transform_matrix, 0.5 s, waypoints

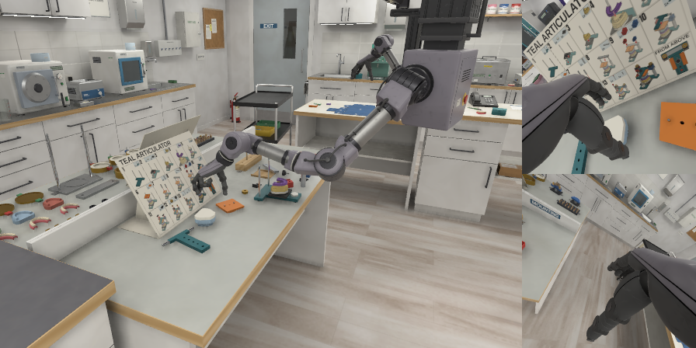R 535 -571 419, 0 0 -100, 100 0 0, 96, tips 15 -12 123, 26 105 124, 5 106 125, -16 106 122, -40 102 103. L 557 604 115, -1 0 -100, -88 -47 1, 86, tips 15 4 124, 25 -97 125, 5 -97 125, -11 -40 66, -27 -38 59. Base. Camera -325 1397 650, 59 -72 -37, -77 -63 0
right matrix: 0.000 1.000 0.000 0.535 1.000 0.000 0.002 -0.571 0.002 0.000 -1.000 0.419; gripper: 0.096; thumb: 0.015 -0.012 0.123; index: 0.026 0.105 0.124; middle: 0.005 0.106 0.125; ring: -0.016 0.106 0.122; little: -0.040 0.102 0.103
left matrix: 0.469 -0.883 -0.008 0.557 -0.883 -0.469 0.001 0.604 -0.005 0.007 -1.000 0.115; gripper: 0.086; thumb: 0.015 0.004 0.124; index: 0.025 -0.097 0.125; middle: 0.005 -0.097 0.125; ring: -0.011 -0.040 0.066; little: -0.027 -0.038 0.059
base: 0.000 0.000 0.000

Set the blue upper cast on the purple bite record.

right matrix: 0.000 1.000 0.000 0.535 1.000 0.000 0.000 -0.572 0.000 0.000 -1.000 0.419
left matrix: 0.328 -0.945 -0.001 0.548 -0.945 -0.328 0.000 0.645 0.000 0.001 -1.000 0.067
